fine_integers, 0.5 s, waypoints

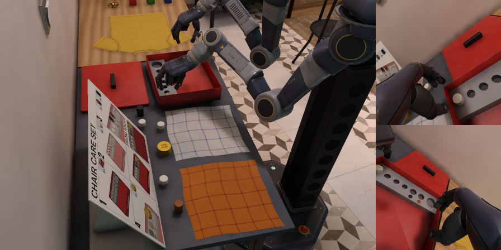R 369 -381 927, 10 0 -99, 99 0 10, 45, tips 15 17 124, 24 76 125, 6 77 125, -10 40 66, -21 39 59. L 475 -148 877, 22 1 -97, -97 -5 -22, 42, tips 16 -18 125, 24 -75 126, 6 -75 125, -10 -40 59, -21 -39 54. Base. Camera 631 851 1633, -16 -71 -69, -98 20 3
36873,-38146,92671,21664,21726,1174,4493,1500,1694,12394,2383,7647,12536,592,7725,12536,-992,4004,6639,-2114,3909,5924,47464,-14842,87720,-21523,20487,-2335,4186,1552,-1830,12464,2401,-7529,12572,628,-7503,12544,-978,-3998,5948,-2133,-3916,5379,0,0,0

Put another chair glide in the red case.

36872,-38117,92682,21648,21724,1173,4516,1516,1683,12392,2378,7641,12539,593,7718,12540,-996,4010,6659,-2083,3910,5918,51304,3521,89021,-21403,20574,-2395,4482,1558,-1671,12461,2397,-7685,12567,625,-7661,12540,-992,-4011,6560,-2070,-3917,5879,2,-5,-1
